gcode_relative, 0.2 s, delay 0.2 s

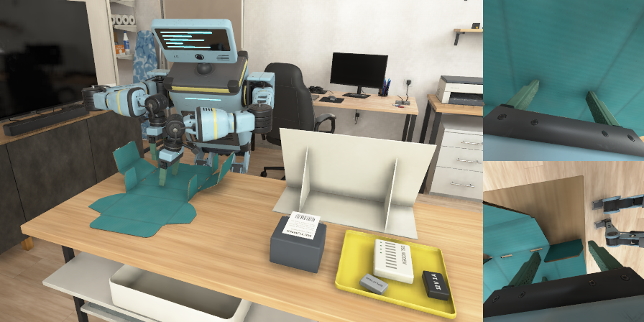R 418 -106 856, 1 0 -100, -100 4 -1, 92. L 549 -11 817, -1 -21 -98, 100 -3 0, 92. Base. Camera 1619 528 1350, -90 -22 -37, -24 97 1

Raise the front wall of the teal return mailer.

T1 G91 G1 X5.9 Y-0.6 Z3.8
T2 G91 G1 X0.2 Y-0.1 Z-2.7 A0.0 B0.0 C0.0 S92.4
